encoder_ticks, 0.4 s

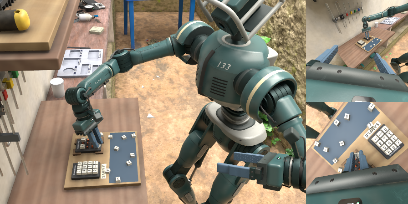R joints 73 23 -72 64 -89 91 -85, 538 -101 74, -20 29 -94, 83 55 -1, 15. L joints -5 59 52 109 125 -89 116, 355 388 357, 52 -80 -30, -82 -37 -44, 110. Torso joints 420. Base. Camera 766 733 900, -39 -70 -60, -88 47 3
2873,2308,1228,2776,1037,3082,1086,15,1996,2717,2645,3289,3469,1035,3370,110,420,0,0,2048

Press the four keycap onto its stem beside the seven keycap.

2939,2171,1175,2458,1021,3192,564,9,1996,2717,2645,3289,3469,1035,3370,110,420,0,0,2048
